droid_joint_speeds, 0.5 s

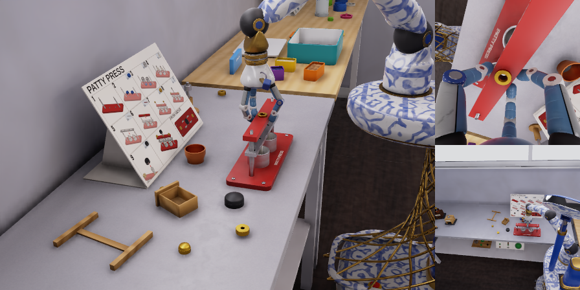R joints -53 41 -15 80 15 63 35, 439 382 131, -7 3 -100, 100 -1 -7, 36, tips 0 -34 147, 15 16 144, -14 16 143. Torso joints 576. Base. Camera 140 1596 669, 29 -85 -45, -95 -31 -3

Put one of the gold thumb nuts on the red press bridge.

[0.13, -0.15, -0.01, -0.04, -0.06, 0.20, -0.18, 0.54, 0.000, -0.017, -0.001, 0.039, 0.012, 0.006, -0.038, 0.011, 0.007, 0.000, 0.000, 0.000, 0.000]
